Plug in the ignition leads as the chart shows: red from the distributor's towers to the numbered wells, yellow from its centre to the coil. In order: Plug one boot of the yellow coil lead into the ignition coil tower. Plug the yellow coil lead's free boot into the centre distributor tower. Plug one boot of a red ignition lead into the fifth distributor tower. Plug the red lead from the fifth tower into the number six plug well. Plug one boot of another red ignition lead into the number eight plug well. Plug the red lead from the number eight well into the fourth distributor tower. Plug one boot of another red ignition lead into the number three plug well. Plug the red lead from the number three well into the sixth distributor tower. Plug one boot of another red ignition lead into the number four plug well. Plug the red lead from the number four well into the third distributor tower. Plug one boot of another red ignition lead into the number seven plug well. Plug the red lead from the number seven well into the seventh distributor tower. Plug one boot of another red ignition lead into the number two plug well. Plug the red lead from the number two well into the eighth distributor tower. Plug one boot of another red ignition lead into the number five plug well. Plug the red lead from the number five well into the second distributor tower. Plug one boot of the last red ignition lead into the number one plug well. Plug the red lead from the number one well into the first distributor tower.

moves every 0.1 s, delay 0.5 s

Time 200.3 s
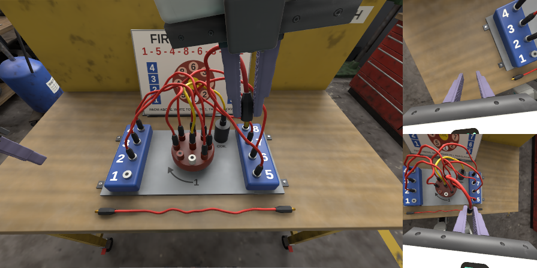C550 R515541297522595523597482482016e578475271 L390595307504598517597500475039e363536225 E500550

R484536513509501502500
R495545510504500501500
R501551509
R503552509e496527525
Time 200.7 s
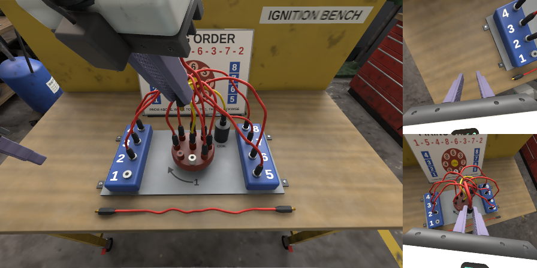C550 R490542305523587543592494462016e551473271 L390595308504598517597500475039e363536225 E500550

R503552508e498537531
R503550507e496533525
R503543506e496527517
R502533504e498527516
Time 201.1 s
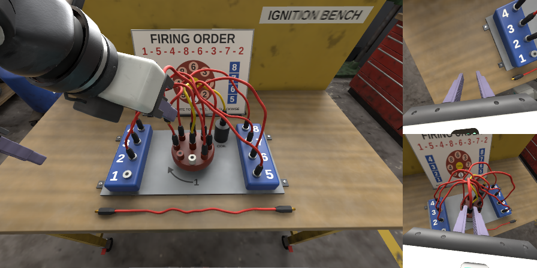C550 R484559311523583551591500459016e540479275 L390595308504598517597500474039e363536225 E500550

R501522502e500520511
R501513501e499509505
Re500503502
hold
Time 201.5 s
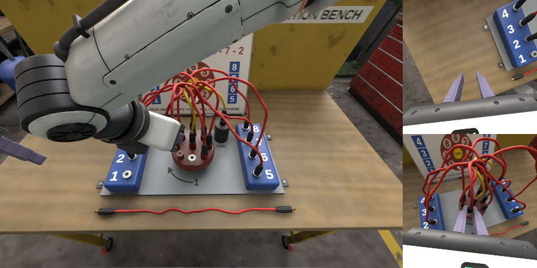C550 R485582314523583551591500459016e538492285 L390595307504598517597500475039e363536225 E500550

hold
hold
R500501501501500500500
R499503501
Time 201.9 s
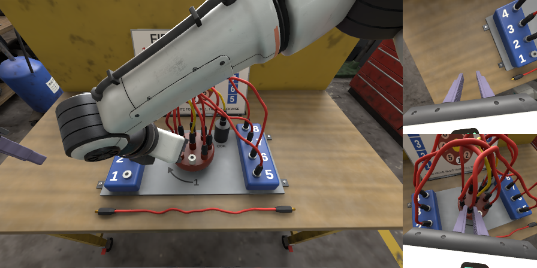C550 R486590315523583551591500459016e537501290 L390595308504598517597500475039e363536225 E500550

R499504500
R500504500500499499500
R501505501
R500506501500500500500
R500506500
